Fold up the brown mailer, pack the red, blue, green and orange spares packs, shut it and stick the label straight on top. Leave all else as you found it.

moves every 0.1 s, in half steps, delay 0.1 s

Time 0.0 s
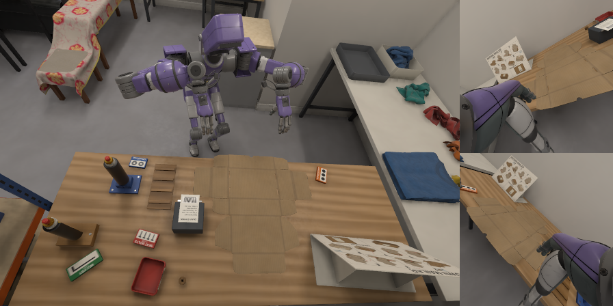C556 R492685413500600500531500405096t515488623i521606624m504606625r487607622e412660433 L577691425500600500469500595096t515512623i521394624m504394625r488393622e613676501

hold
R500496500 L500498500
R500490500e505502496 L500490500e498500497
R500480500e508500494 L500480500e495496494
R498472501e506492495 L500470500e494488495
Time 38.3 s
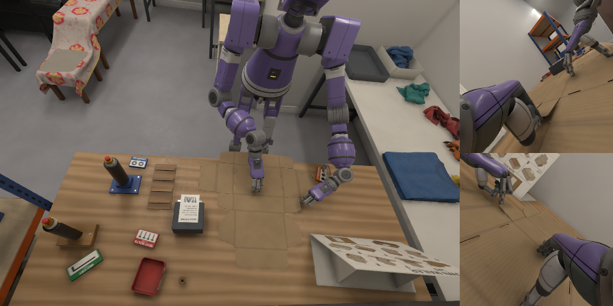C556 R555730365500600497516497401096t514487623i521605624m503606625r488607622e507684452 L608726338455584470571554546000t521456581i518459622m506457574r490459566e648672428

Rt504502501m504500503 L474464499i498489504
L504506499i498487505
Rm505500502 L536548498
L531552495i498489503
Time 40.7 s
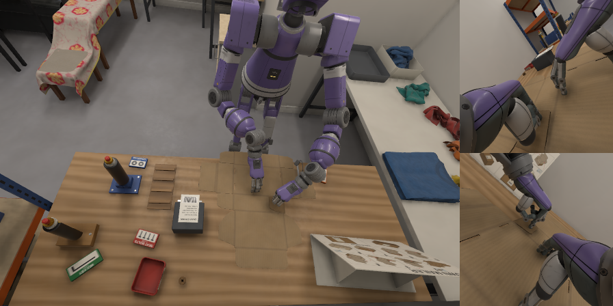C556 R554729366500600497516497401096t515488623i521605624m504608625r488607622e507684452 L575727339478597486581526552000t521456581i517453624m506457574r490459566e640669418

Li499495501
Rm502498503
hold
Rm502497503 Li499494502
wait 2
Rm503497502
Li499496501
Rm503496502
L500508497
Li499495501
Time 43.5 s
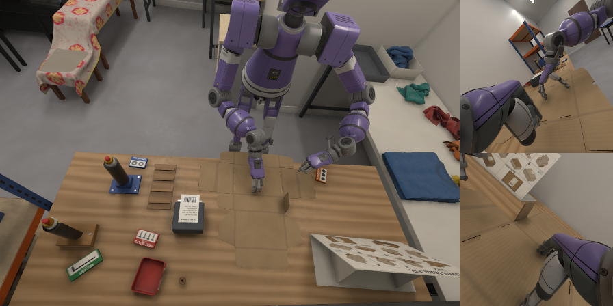C556 R555729366500600497518497402096t514488622i521605624m505607625r488607622e507685452 L607711373462591484584542535000t521456581i518452625m506457574r490459566e676659448

Rm499496501 L534564572496508511500
L524584552497504510500
Rt506505501 L515588534498502507500
L506568515
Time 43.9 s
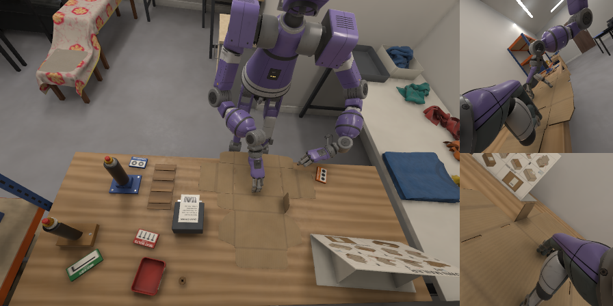C556 R555729366500600497518497402096t514488622i521605624m505607625r488607622e507684452 L613725387453587483582550530000t521456581i518452625m506457574r490459566e675663462

L498538501
L493518498
Rm499496502 L489510498
L481510502
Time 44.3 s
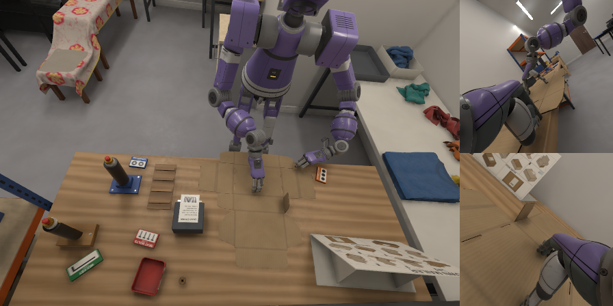C556 R555729366500600497518497402096t514487622i521605624m504607625r488607622e507684452 L613731388453586482581551529000t521456581i518453624m506457574r490459566e670668463

L477508502i499499500
L483498500
L487488502
L486472501i499497501
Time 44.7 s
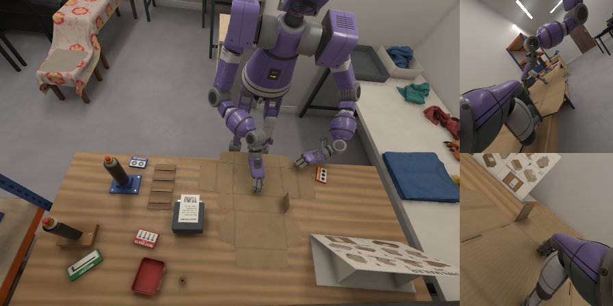C556 R555729366500600496518496402096t514487622i521605624m504606626r488607622e507684452 L610729388453587482582550530000t521456581i518458622m506457574r490459566e671668463

L483458500i499495502e522478499
L478456501e523478498
L484474502i498492503e513486498
Rt505506502m499497501 L516516501i498491504
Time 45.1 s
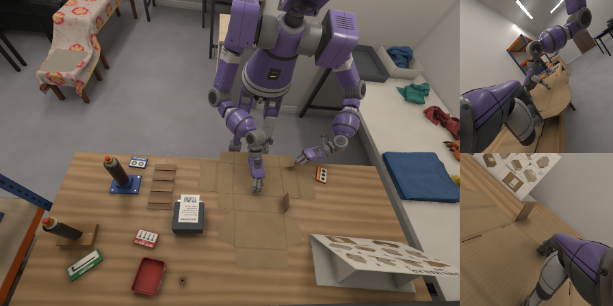C556 R555729366500600496518496402096t514487622i521605624m504606626r488607622e507685452 L608722388454587482582550529000t521456581i519459621m506457574r490459566e675664463

L539548499i498490504
L530550497501500502500i499495502
Rt505506501 L508532497i499500500
L488514497i500502499
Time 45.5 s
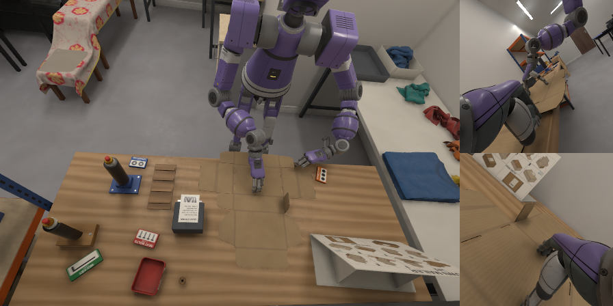C556 R555729365500600496518496402096t513487622i521605624m504606626r488607622e507684452 L613730388453586483581550529000t521456581i517450625m506457574r490459566e671668463

Rm499498500 L479498498
L477484500
R494538509 L473470500i500500501
Rm500497501 L460460503
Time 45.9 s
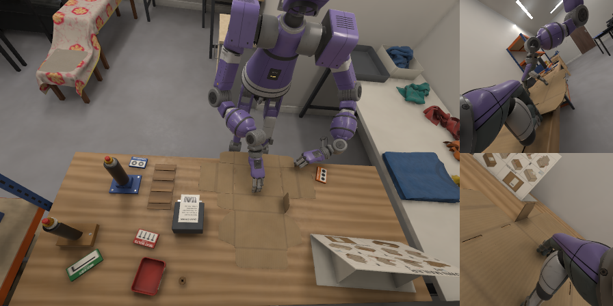C556 R555729366500600497518497402096t513487622i521605624m503607625r488607622e507684452 L609727388453587482581550530000t521456581i519460621m506457574r490459566e672667463

L442458503502502499500i499493503
L425464506504502495500i498491504e515482476
Rt510505502 L416470500504500489500i498489504
Rt512505503 L417486499506500485500i498492503
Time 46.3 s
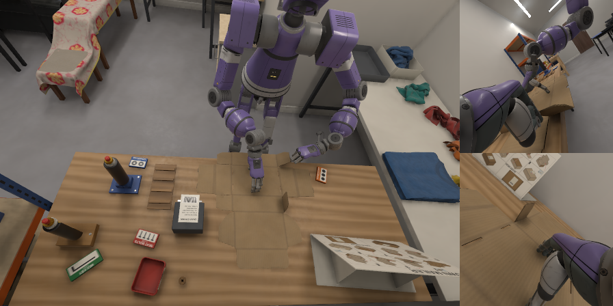C556 R554730366499600496518497402096t507488621i521605624m502607625r488607622e506684452 L596719389457589485584545530000t521457581i518456623m506457574r490459566e675663458

Rm503496502 L423498500507500482500i499493502
Rt513505503 L433518500508500481500i499492502
L440534500508498481500i499493502
Rt514506502m503498501 L452546499505498484500i499492502
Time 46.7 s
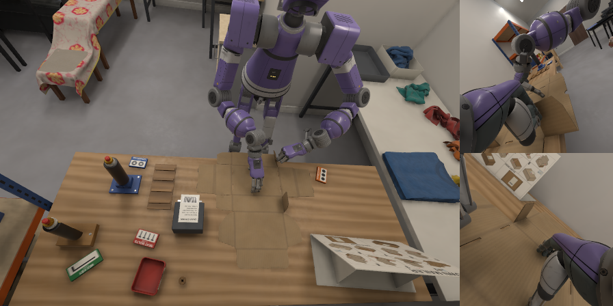C556 R554730365499600495518496402096t507487621i521605624m503605625r488607622e507684453 L582722389470595490589532532000t521456581i517452625m506457574r490459566e670665448

Rm503498501 L464544499503500488500
Rt513506502m504498501 L484526499502500493500
L496510498i499495501
Rt512505502
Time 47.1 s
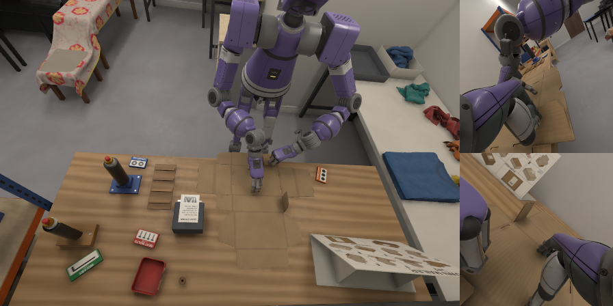C556 R554729366499600496518496402096t507488621i521605624m504607625r488607622e507684453 L577728389475596491591526533000t521456581i517450625m506457574r490459566e665670447

Rt513505502
hold
Li499496501
Rt514505502
Rt515505502m501497501
Li499497501
Rm500497501
Li499498500
Rt516505502 Li500499500
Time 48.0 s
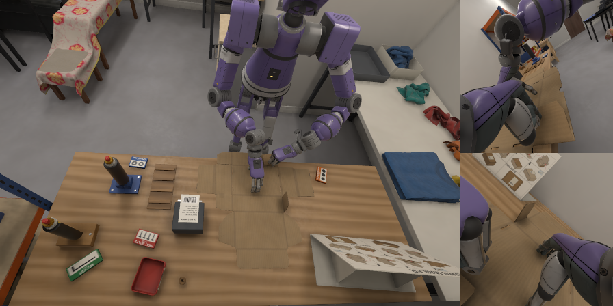C556 R554729366499600496518496402096t506488621i521605624m505607625r488607622e506684452 L577728389475596491591526533000t521456581i517450625m506457574r490459566e665670447

hold
Li499496501
Rm500497502 Li499497501
Rt517505503
Rt517505502 Li499498501
R502538509500504497500m499497501 L512478496
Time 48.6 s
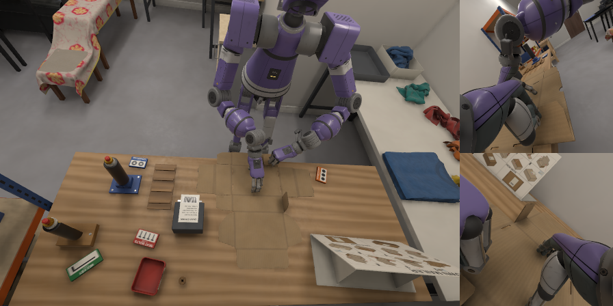C556 R554729366499600495519496402096t507487621i521605624m505606626r488607622e506684453 L577727389475596491591526533000t521456581i517449625m506457574r490459566e665670447

R501538512506504498500t518505503 L526436495500500500500i500501500
R503538510506504498500 L544410489500500503500i500504499
Rt517505502 L560414483
Rt515506502 L575430469501498504500i500503499
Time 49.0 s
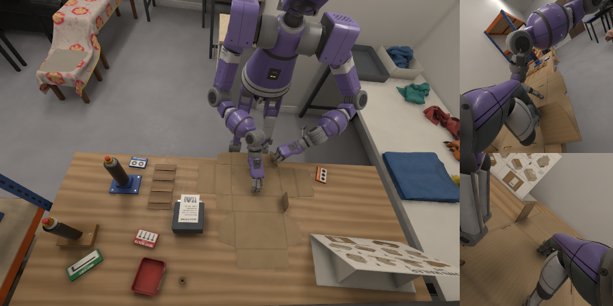C556 R554730365499600496519496402096t511486622i521605624m504606625r488607622e507684452 L584714388474596491591527533000t521456581i517450625m506457574r490459566e674660446

R500536510506502498500t515505501 L585452457499496506500
L589480442502492509500i500501500
Rm500498502 L586504431504486509500
Rt513505501 L585520427507482510500
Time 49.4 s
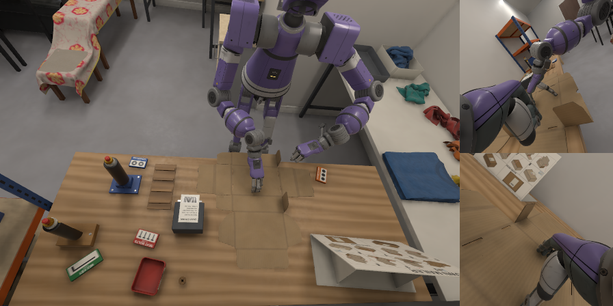C556 R554730365500600496519496402096t514486622i521605624m504606625r488607622e506684452 L601705379471595490588531537000t521456581i517453624m506457574r490459566e681652447

Rt512505501 L582524426507480510500
L582526426506480511500
Rt511505501 L584526422506480511500
L579536426504482512500
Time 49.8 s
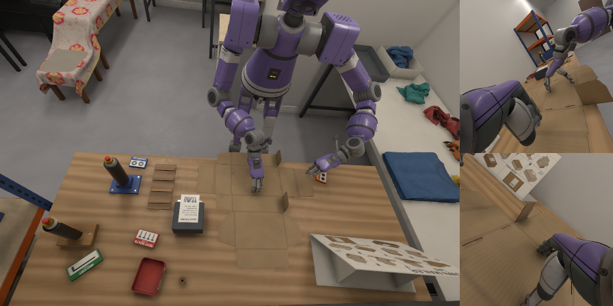C556 R554730366500600496519496402096t514486622i521605624m504607625r488607622e506684452 L619710364464593489579536550000t521456581i517452624m506457574r490459566e677656444

Rt510505501 L571550432501484512500
L554572445498488511500
Rt509505501 L533594461496494508500
Rt508505501 L515590476496496505500
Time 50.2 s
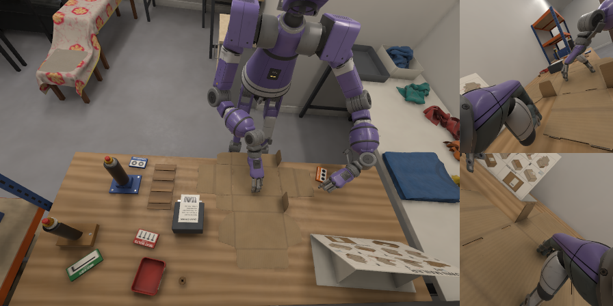C556 R554730366500600496519496402096t514487622i521605624m504607625r488607622e506684452 L632721351457589485570543557000t521456581i517452624m506457574r490459566e664665435

L501558492498498501500
Rt507505501m500497503 L498530497
Rt507505501 L493514498
Rt506505501 L486512498
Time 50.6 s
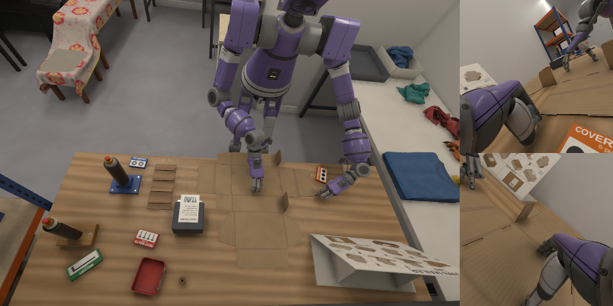C556 R554729366500600496519496402096t513487622i521605624m504607625r488607622e506684452 L632730349455588483568546557000t521456581i517453624m506457574r490459566e659667431

R500538507t506505501m500496502 L477512500
L477506500
L484498502
Rm501496501 L484486502i499495502
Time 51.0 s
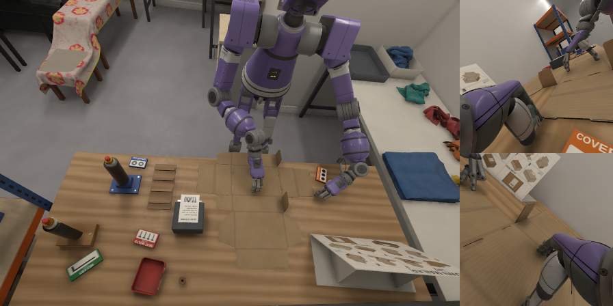C556 R555729366500600496518496402096t512486621i521605624m503607626r488607622e506684453 L630730349456588483568545557000t521456581i518457623m506457574r490459566e659668433

L483474500i499493503
L484468499
R499538508506502501500 L489468498i500499500e525488514
Rm501496502 L488470497i500501500
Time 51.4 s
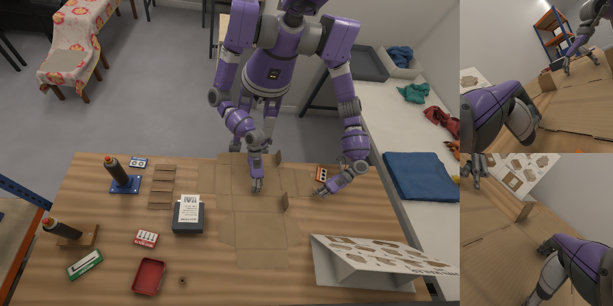C556 R554729366500600497518497402096t513486621i521605624m504607625r488607622e506684452 L627724349456588484569545557000t521456581i517451625m506457574r490459566e663666436

L485476496
Rm501495502 L508504497i500501500
L546546498
L552562496
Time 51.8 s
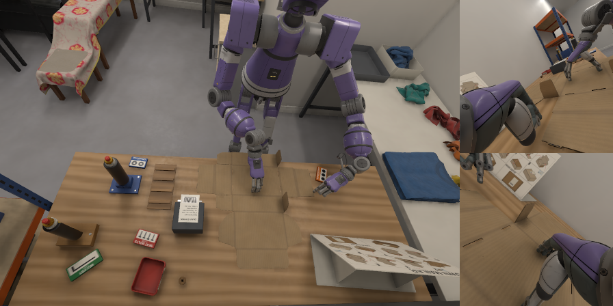C556 R554729366500600497518497402096t513486621i521605624m504607625r488607622e507684452 L626721349456588484569545557000t521456581i517452625m506457574r490459566e665665436

L525548496
L498524497
L483510498
Rm501495503 L479494498
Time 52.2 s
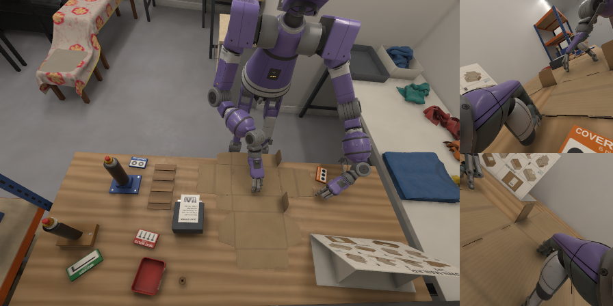C556 R554730366500600497518497402096t513486621i521605624m504607625r488607622e507684452 L631730349456588484569545557000t521456581i517452625m506457574r490459566e659667432

L482478499
L473456498
L456432498e539482526
L434424499
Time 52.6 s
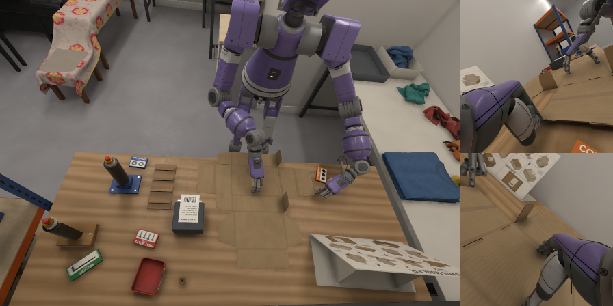C556 R554729366500600496518496402096t512486621i521605624m504607625r488607622e506684453 L628723349457589483569545558000t521456581i518459622m506457574r490459566e665665436

Rm502495502 L417430502i498489504
L407446502503502500500i498490504
L403460497503502498500i499491503
Rm501494502 L404468494504502495500i500499500
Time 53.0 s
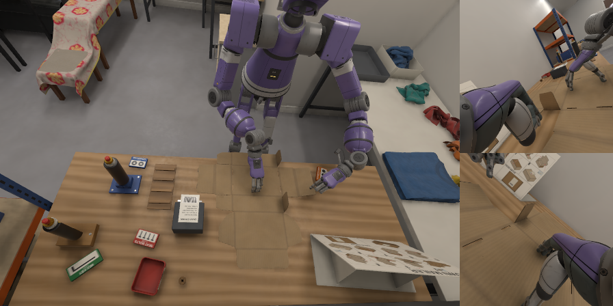C556 R554729366500600496518496402096t513486621i521605624m504607625r488607622e506684453 L611709349457589484569544557000t521456581i517450625m506457574r490459566e668662436

L398480496507502492500i500502499
L396496495510502490500e476492451
L395508493510502487500i500503499e461496444
L425510496509502488500i500503499
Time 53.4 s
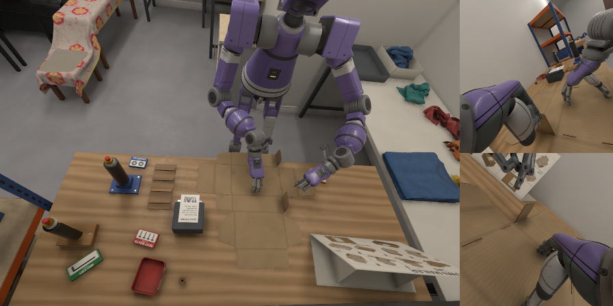C556 R554729366500600496518496402096t513486621i521605624m504607625r488607622e506684452 L590706349463592490573536558000t521456581i517452624m506457574r490459566e663661427

L463504497
Li500501500
hold
Li500498501
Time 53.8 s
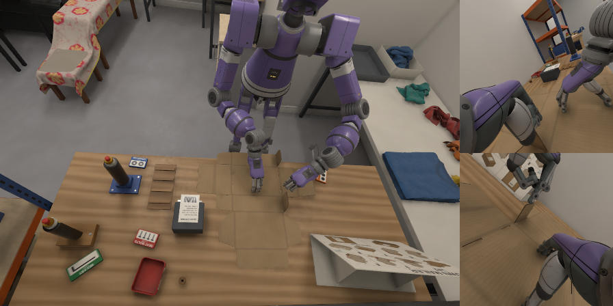C556 R554729366500600496518496402096t513486621i521605624m504607625r488607622e507684452 L583707349467594493575531559000t521456581i517454624m506457574r490459566e661661424

hold
L501504494
L502506493
L501506494
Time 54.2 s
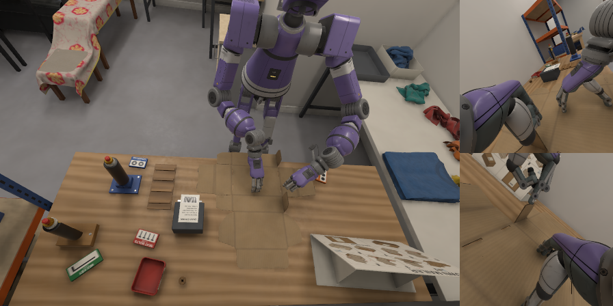C556 R554729366500600496518496402096t513486621i521605624m504607625r488607622e506684452 L583707349467594493575531559000t521456581i518452625m506457574r490459566e660661424

hold
hold
hold
hold
Rm500493502
hold
hold
hold
hold
hold
hold
hold
Rm501493503
hold
hold
hold
hold
hold
hold
Rm501493502
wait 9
Rt507506501
hold
hold
hold
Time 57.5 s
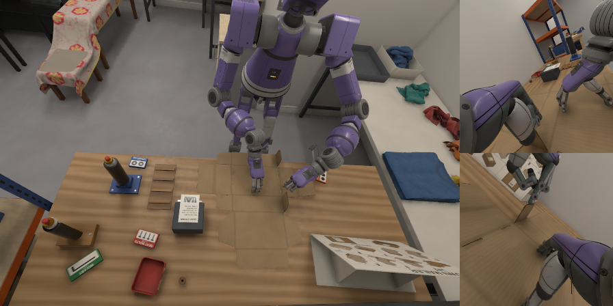C556 R554730366500600496518496402096t513486621i521605624m504607625r488607622e506684452 L583707349467594493575531559000t521456581i518452625m506457574r490459566e660661424

Rm501492502
hold
hold
hold
Rt506506502
hold
Rt506507502
hold
hold
Rm501492503
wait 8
Rt507506502
hold
hold
hold
hold
hold
hold
hold
Rt506506501
Rm501493502
hold
hold
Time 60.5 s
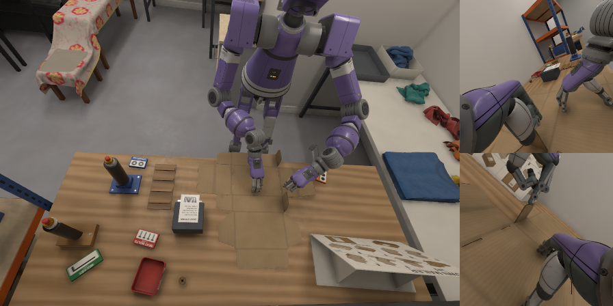C556 R554729366500600496518496402096t513486621i521605624m504606625r488607622e506684453 L583707349467594493575531559000t521456581i518452625m506457574r490459566e660661424

hold
hold
hold
hold
hold
hold
hold
hold
Rm501492503
hold
hold
hold
hold
hold
hold
hold
hold
hold
Rm501492502
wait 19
L529492516491510502500
L558482534482520503500
L573478545479526506500
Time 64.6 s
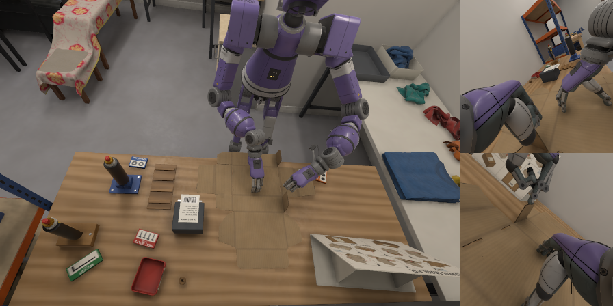C556 R554729365500600496518496402096t513486621i521605624m504606625r488607622e506684452 L587706351466593490577534554000t521456581i517452625m506457574r490459566e666660429

L573482541480526507500
L577492530485520506500
L586506521489512506500
L592520509495506504500
